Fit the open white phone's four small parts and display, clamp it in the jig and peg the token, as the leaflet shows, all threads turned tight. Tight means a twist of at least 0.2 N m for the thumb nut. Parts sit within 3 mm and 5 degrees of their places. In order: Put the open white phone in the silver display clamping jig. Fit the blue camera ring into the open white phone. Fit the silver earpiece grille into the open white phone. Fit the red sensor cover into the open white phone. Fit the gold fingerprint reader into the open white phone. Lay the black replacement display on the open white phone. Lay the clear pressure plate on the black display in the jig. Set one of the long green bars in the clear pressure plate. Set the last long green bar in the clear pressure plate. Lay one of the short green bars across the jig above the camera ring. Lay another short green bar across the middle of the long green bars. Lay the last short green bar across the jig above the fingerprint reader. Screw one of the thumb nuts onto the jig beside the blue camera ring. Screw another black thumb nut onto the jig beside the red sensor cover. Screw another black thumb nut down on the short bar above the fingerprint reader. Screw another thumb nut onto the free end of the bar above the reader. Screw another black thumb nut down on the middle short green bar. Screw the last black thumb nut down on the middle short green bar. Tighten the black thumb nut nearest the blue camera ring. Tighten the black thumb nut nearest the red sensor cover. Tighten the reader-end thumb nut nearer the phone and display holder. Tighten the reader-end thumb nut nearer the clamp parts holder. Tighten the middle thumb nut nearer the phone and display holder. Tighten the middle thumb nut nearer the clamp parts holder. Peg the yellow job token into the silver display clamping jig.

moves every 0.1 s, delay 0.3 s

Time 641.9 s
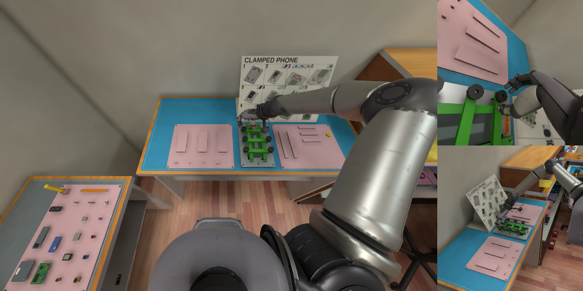C560 R533632354500600501412500548032t511517604i520562605m505562605r491534553e574542290 E500559

R541499499500477500500t501500500
R541499499500477500500
R539500498500477499500
R535501498500478499500
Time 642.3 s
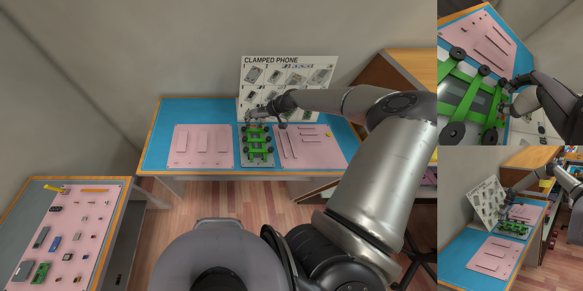C560 R544632354500600501404499527031t512517604i520561605m505561605r491534555e579548289 E500559

R525504498499478499500
R514508499499478500500
R505511500500479500500
R500511500500481500500t500502500i500498500m500497500
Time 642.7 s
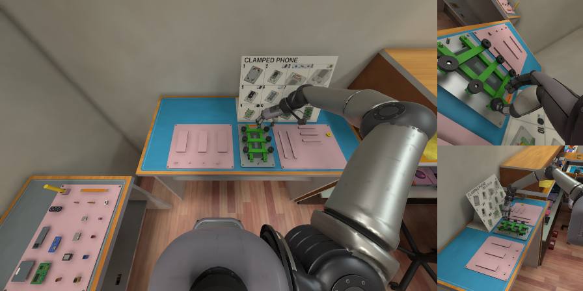C560 R556632354500600501400500502031t512517604i520561605m505561605r491534556e580554291 E500559

R499508499500486500500t500510500i500489500m500489500
R499504499t501505499i500497499m500497499
Rt501515496i499493498m500493497r500500498
Rt502523491i498491496m499489494
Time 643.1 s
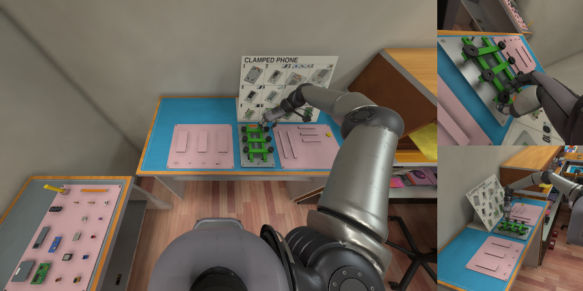C560 R558636354499600500402499479021t512522604i520556606m505556606r491534556e576561295 E500559

Rt503525490i498489496m499487494r500500497
R499499499500501500500t502516495i499493498m500491497
R499499499500512500500r500500498
R499499499500526499500r500500498
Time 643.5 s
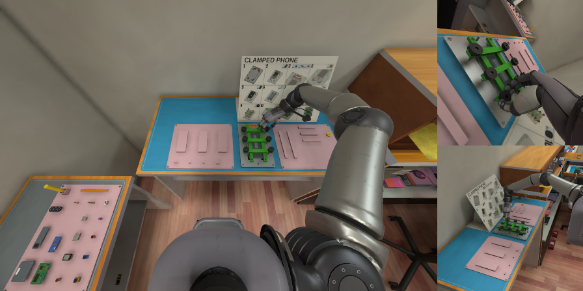C560 R558636354499600500403499478018t513525603i519555604m504556604r491534553e576562296 E500559

R499499499500538499500r500500498
R499499499501543500500t502517494i499492498m500491496r500500498
R499499499501535500500t505520492i498490497m499489495r500500498
Rt507523491i498489497m499488495r500501498
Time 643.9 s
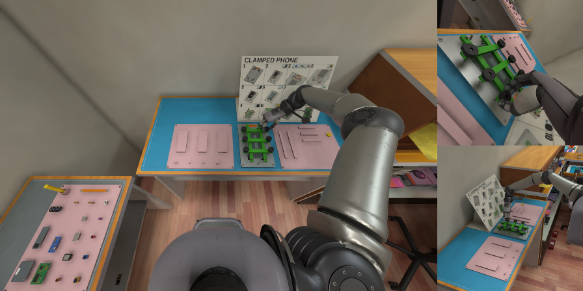C560 R558636354500600500400500499018t511525603i520555604m505556605r491534551e580558292 E500559

R499499499500509500500t508524490i498489496m499487495r500501498
Rt508526489i498486495m500485494
Rr500501499
hold
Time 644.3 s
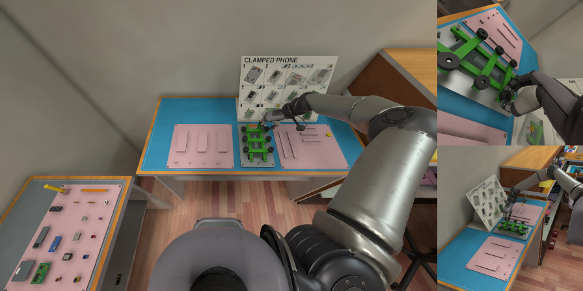C560 R558636354500600500404500529017t509526603i520555604m505555604r491535548e584553287 E500559

R499499499500509500500
R499499499500530500500t509527489r500501499e504482489
R499499499500543500500
R500498499500536500500
Rt511527488
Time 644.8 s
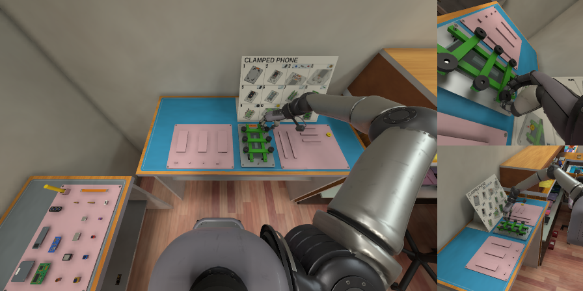C560 R558636354500600500408500538017t509525603i520554604m506555605r491536547e585551286 E500559

R500499499
hold
hold
R499499499500523500500
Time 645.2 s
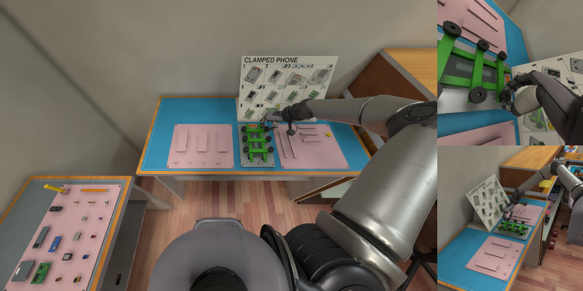C560 R558636354500600500423500564016t508526603i520554604m506555605r491537547e585546284 E500559

R499499500500541500500t512527488m498485494
R499498499501541500500
hold
R500499499t513528488
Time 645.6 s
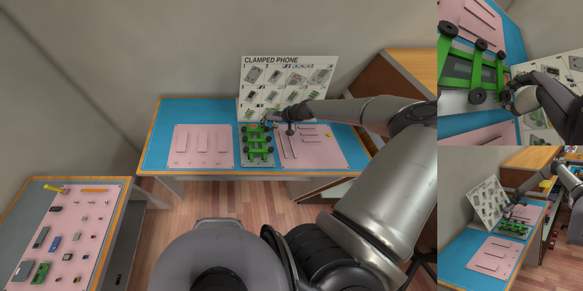C560 R558636354500600500431500572016t509526603i521554604m506555605r491537547e584543283 E500559

hold
hold
hold
R499499500499524500500
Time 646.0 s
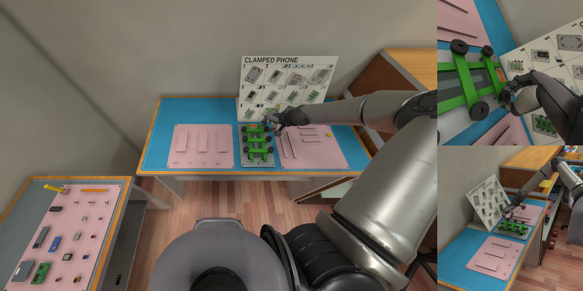C560 R558636354500600501455499589016t509526603i521554604m504555605r491537547e581540283 E500559

R499499500499543500500t514527487i497485495
R499499499500543499500
hold
R500499499
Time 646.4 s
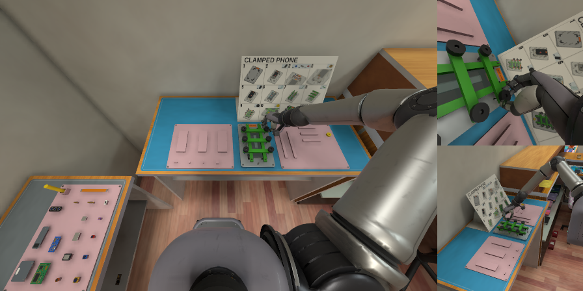C560 R557636354499600500471500596016t510526603i521554604m504554605r491537547e576536285 E500559

hold
Rt515527487i496483494m500489495
hold
hold
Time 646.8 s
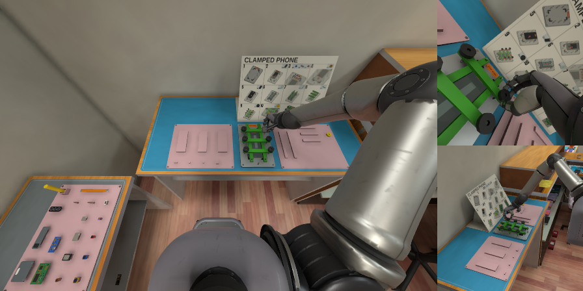C560 R558636354500600500494500600015t510526603i522555605m504552605r491537547e570533287 E500559

R498499499500513500500
R497499499500524500500e472492509
R497499499500523500500t515527487i495481493
R497499500500515500500
hold
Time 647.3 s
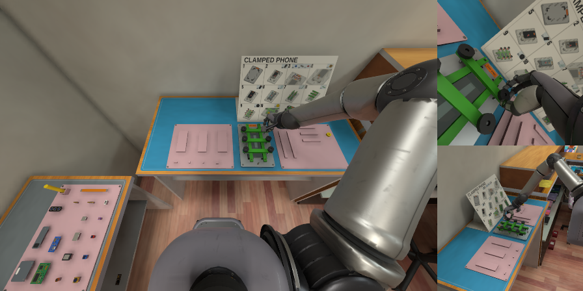C560 R558636354500600500508500600014t509527603i522555605m503551604r491537547e566532288 E500559

Rt517528486m501492496
Ri499482493m501496498
hold
R494499500500489500500t507514495i499490497m500499500
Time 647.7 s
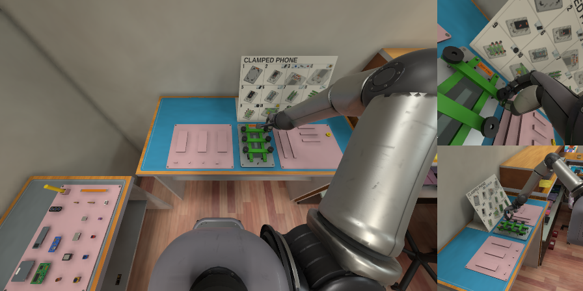C559 R558636354500600500516500599012t512527603i518556605m504547602r491537547e562531289 E500559

R493499500500467500500t499500500i499500500m499500500
R493499501499447500500t500498500i499501500m499501500
R493499500500435500500t500497500i499502500m500503500
R493498499500430500500t500496500i499502500m500506501
R495499498500429499500t500494500i500505499m500510501r500499502e536543495
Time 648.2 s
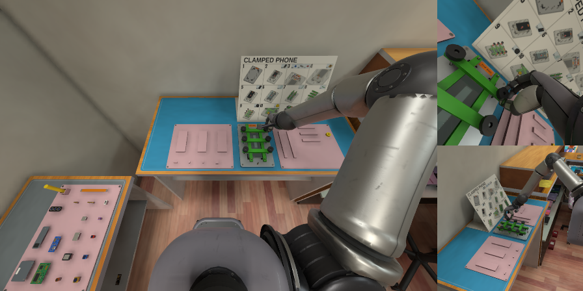C559 R558637354500600500499500600014t512526603i518558606m503546602r491537547e571534287 E500559

R495498497500428500500t500494501i501502500m500514503r500499504e518543506
R499499497501429499500t501495501i502501500m503514502r500499504
R502497498501439501500t501497501m503506502r500499505
R503494498500456501500t500499500m502501501r500499504
